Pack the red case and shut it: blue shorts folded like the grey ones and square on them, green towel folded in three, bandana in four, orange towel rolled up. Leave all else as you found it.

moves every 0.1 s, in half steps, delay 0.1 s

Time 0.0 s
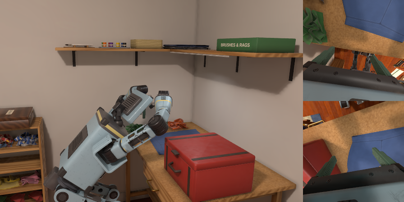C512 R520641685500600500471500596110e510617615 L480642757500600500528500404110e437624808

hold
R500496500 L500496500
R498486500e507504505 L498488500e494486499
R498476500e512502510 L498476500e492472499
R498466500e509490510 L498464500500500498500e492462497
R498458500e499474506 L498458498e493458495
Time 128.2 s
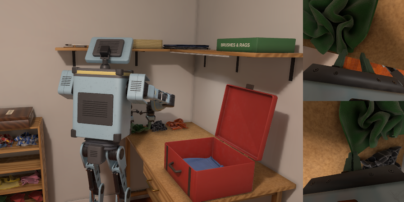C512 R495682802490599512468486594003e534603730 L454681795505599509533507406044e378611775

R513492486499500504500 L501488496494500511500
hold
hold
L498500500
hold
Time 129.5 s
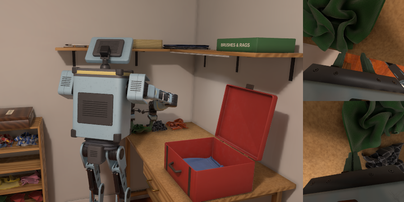C512 R497681800488599511468485594003e536602728 L454678794498600506533506406044e381610774

L503520482506508503500
L502520486506506503500
R502500500 L501526492
L500532498
L500534502
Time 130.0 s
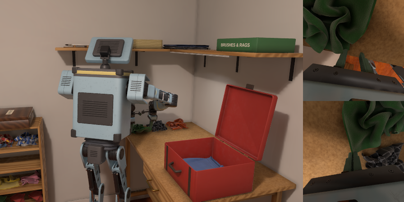C512 R497681800488599511468485594003e536602728 L455685790497599510528510405036e383614772

L497534504
L496520510
L495508517
L494502521
L495502519
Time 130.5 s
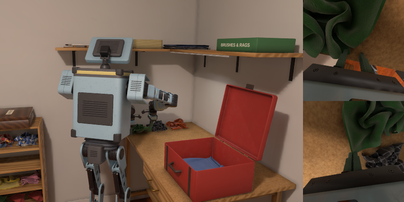C512 R497681800488599511468485594003e536602728 L454691793497599510528510405036e383615771

L494500521
L495502519
L496508511
L500514502
L502510498
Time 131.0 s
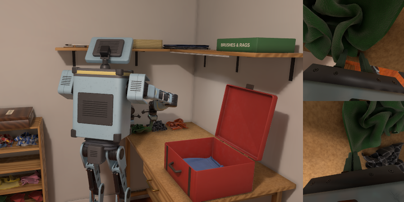C512 R497681800488599511468485594003e536602728 L452692798497599510528510405036e384615771

hold
L500506500
hold
R500500500 L500506500502500500496
hold
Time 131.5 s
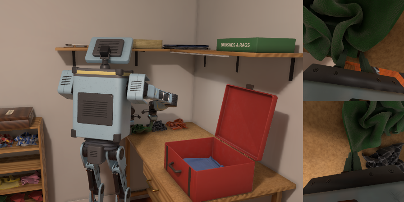C512 R497681800488599511468485594003e536602728 L452692797497599510528510405032e384615770

L500506502504500501497
L499506504
L499506506504500501494
L497506508506500501500
L497506508506500501497
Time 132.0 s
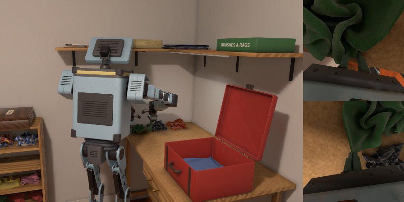C512 R497681799488599511468485594003e536602728 L453692798496599512528513405024e384615770

hold
L497506508504500501493
L496506510506500501500
L497504508506500501495e502494502
L497506508506500501500e502494502
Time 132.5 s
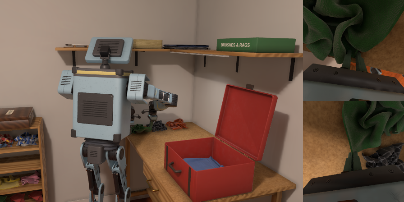C512 R497681800488599511468485594003e536602728 L452692798496599516527516405011e384615771

L497504508504500501496
L497506508504500503500
L497506508504500503500
L497504508506500501500
L496506510
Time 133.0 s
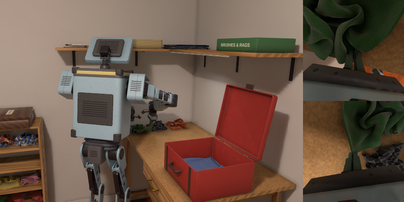C512 R497681799488599511468485594003e536602728 L452692799495598519527520406007e384614771

hold
hold
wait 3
R502494502498506498500 L494486501500502500500
R504486503499512496500 L493468495496506499500
R504482503499512494500 L495458491494508499500
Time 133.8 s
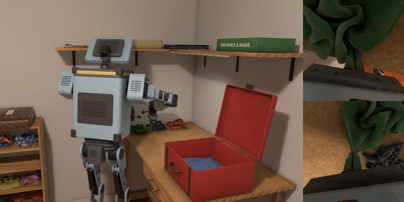C512 R498680800490599511471486595003e537601728 L451690799495598519526519405004e382613773

R504484501499512494500 L496456485494510499495
R502484500499512496500 L498456486494510499500
R502484502497512495500 L496456487492508499500
R504484503497514493500 L496456485492508499500
R502482502499512494500 L496456487494510499500
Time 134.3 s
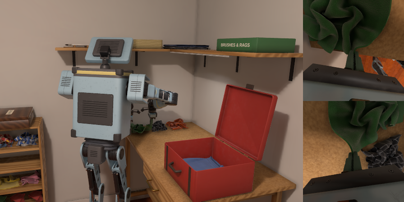C512 R498675800496599511481489598003e536599730 L451678795498599513518513402003e377608776

R500468500497508495500 L493454495494508501500
R498456500494506499500 L489454502494504501500e485474516
R498452500494506501500 L487452506494504499500e483472515
R498452498494504501500 L487452504492504499500
R496450499494504499500 L487450504494504499500
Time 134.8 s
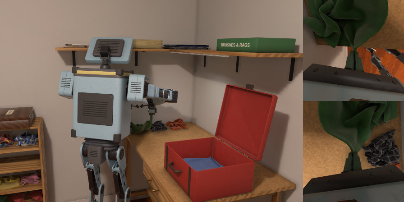C512 R498665800499600507488493599003e537593731 L448665795499600508512508401003e372602780

R496452499494504499500 L487452506494504501500
R496452499494504499500 L489452506494504501500
R498450500494504499500 L489452506494504499500
R496450499494504499500 L487452506494504499500
R496452499494504501500 L487452504494504501500
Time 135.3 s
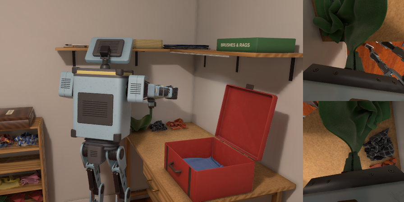C512 R497651800500600502491498600003e536587733 L445651796500600503509503400003e368596783

R494452497498504500500 L487450506498504500500
R493452495504506501500 L489450506504506501500
R491450494506506501500 L489452506506506501500
R491452494506506499500 L489452506506506501500e488468508
R490452496504506499500e507472497 L489452506506506499500
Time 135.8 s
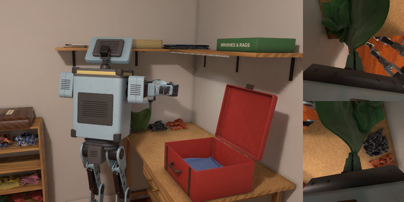C512 R496637799500600504496496600003e538581733 L441637798500600504504504400003e365589785

R490452496504506501500 L488452508506506501500
R490452496506508501500 L490452509504508501500
R493454495506508499500 L491454507504508501500
R491450494506506499500 L489452506506506501500
R491450494506506501500 L489450506506506499500
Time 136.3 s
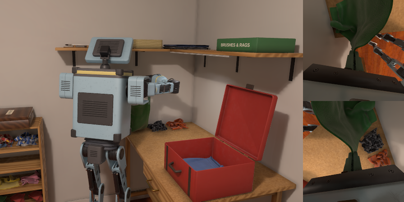C512 R493624798501600510502490600003e540575732 L438624799500600509498509400003e363581786

R490452496506506501500 L489452506506506499500
R490456496506506501500 L491456507506506501500
R494472497 L495472505504504501500
L498490502
hold
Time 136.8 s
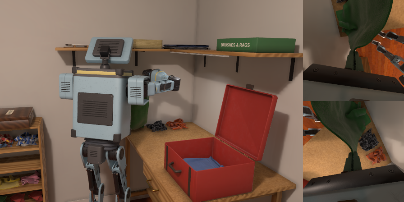C512 R491614797501599514507486599003e540571731 L436613801501599514494514401003e361577786

R500500502
hold
hold
hold
hold
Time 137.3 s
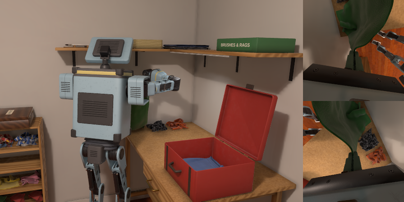C512 R491614797501599514506486599003e540571732 L436613801501599514494514401003e361576786

hold
hold
hold
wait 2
R496478499506504499500 L495478505506504499500e490470500
R492456499511506498500 L490456510510508500500e482446501
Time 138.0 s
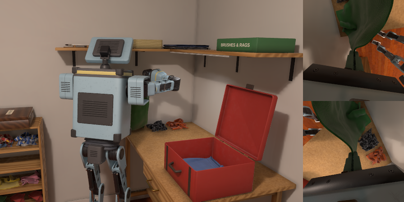C512 R491612797501599515508485599003e540570731 L436612801501599516493516401003e360574786

R490446498513506498500 L488446512511508498500e482452499
R490452498511508498500 L488452512511506498500e484470497
R492448501511508498500 L487448514513506498500
R492450499510506500500 L487448514512508500500
R490452498512506500500 L488452512512508500500
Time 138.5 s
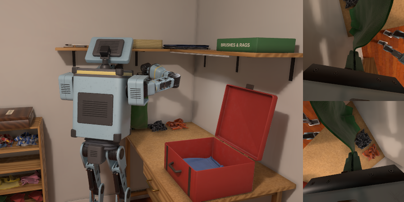C512 R488598797504597525513474596003e540563731 L432597805504597526486526404003e356564786

R492448499513508498500 L490450512513506498500
R490450496513506498500 L488452510511506498500e483460493
R489454496511504498500 L487454506511504498500e479450490
R489456496511506498500 L487454504513504498500e481460491
R489456494513506498500 L489454504513506498500e483474493
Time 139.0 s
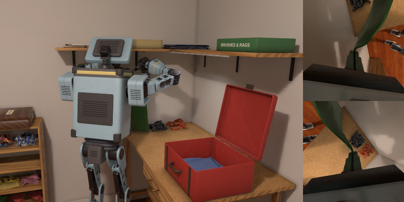C512 R485584796507593535518464591003e539557731 L429584807507593536482537409003e351554784

R489454494513504498500 L489454504511506498500
R489454494511504498500 L487456506511504498500
R489454496511504498500 L487454506513504498500
R489458496511504498500 L489458504511504498500
R494474497507504497500 L494474501
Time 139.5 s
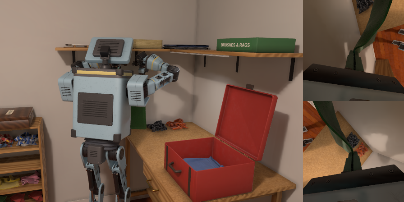C512 R482572794510589545521454586003e537551731 L425572808511589545479546414003e347549782

L498494500502500498500
L502500502502500500500
hold
hold
hold
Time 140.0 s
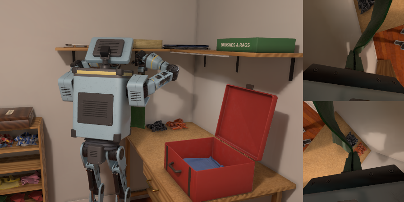C512 R482571794512588545521453586003e536550731 L425571808511588546479547414003e347548782

hold
hold
R500500500
hold
hold
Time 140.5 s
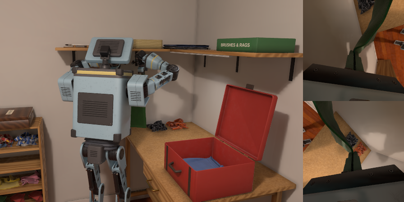C512 R482571794512588545521453586003e536550731 L425571808511588546479547414003e347548782

hold
hold
hold
hold
hold
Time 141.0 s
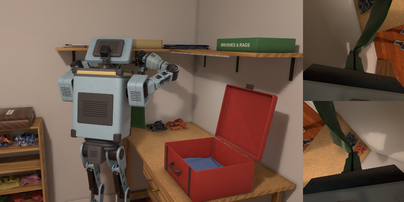C512 R482571794512588545521453586003e536550731 L425571808511588546479547414003e347548782

hold
hold
hold
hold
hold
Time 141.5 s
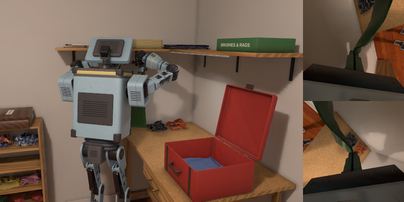C512 R482571794512588545521453586003e536550731 L425571808511588546479547414003e347548782

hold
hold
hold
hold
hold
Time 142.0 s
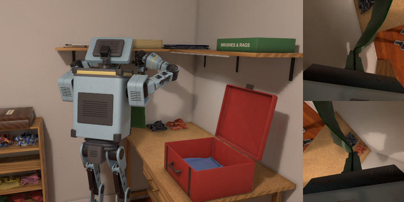C512 R482571794512588545521453586003e536550731 L425571808511588546479547414003e347548782

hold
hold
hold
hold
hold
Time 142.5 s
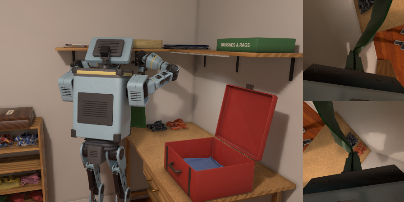C512 R482571794512588545521453586003e536550731 L425571808511588546479547414003e347548782

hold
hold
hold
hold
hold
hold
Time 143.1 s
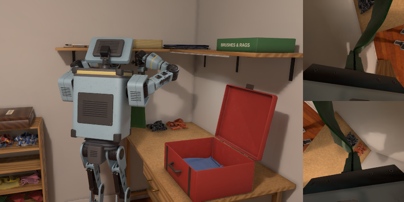C512 R482571794512588545521453586003e536550731 L425571808511588546479547414003e347548782

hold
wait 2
B500500498
B501499491
B501498482
B502498473
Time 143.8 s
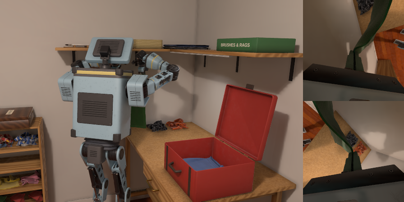C512 R485571793513588545523453585003e538550728 L429571808512588545477547415003e350548784

B502497464
R500500500 B503496456
B504496449
B504495442
B504494435
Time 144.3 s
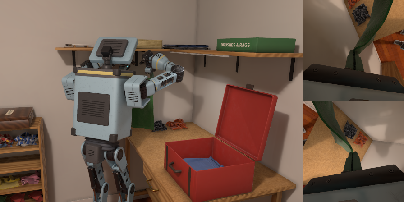C512 R505571781521588542538453580003e546550707 L453571806520588543462547420003e371548796

B505494430
B505494427
B505494423
B505493421
B505493420
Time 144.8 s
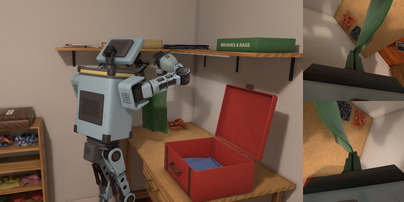C512 R533571754532588535559453566003e551550672 L490571793531588535441547434003e408548807

B505493420
B505493423
B505494424
B505494428
B505494433
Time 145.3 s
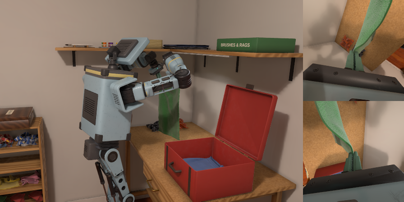C512 R552571719541588524576453545003e545550635 L522571769540588524424547455003e448548806

B504495439
B503496444
B503496450
B503496459
B503497467
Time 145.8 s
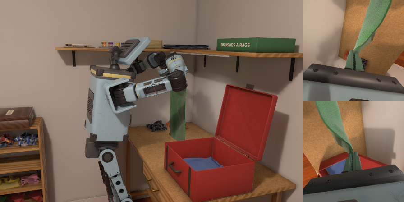C512 R558571692545588515583453529003e535550612 L540571748544588516417547471003e475548799

B502498476
B501499485
hold
hold
hold
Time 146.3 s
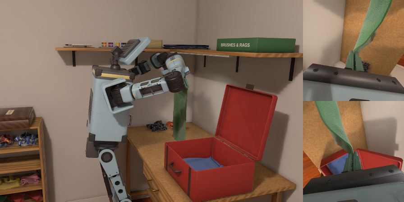C512 R559571686545588513585453525003e531550607 L543571742545588514415547475003e481548797

hold
hold
hold
hold
hold
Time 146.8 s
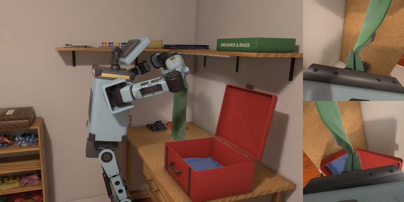C512 R559571686545588513585453525003e531550607 L543571742545588514415547475003e481548797

hold
hold
hold
hold
hold
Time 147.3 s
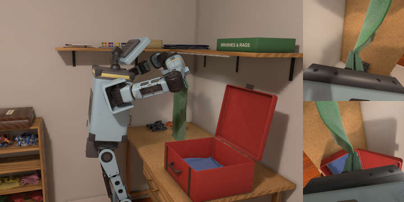C512 R559571686545588513585453525003e531550607 L543571742545588514415547475003e481548797

hold
hold
hold
hold
hold
R519502505501500496500 L519502509501500496500
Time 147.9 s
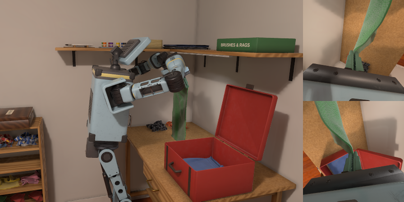C512 R559571686545588513585453525003e531550607 L543571742545588514415547475003e481548797

R540504513503500494500 L538506517501500494500
R550506517503500492500 L547508522503502492500
R548506514503500492500 L547506522503502492500
R546504514503500492500 L543504520501500492500
R546504514502500490500 L543504520502500490500
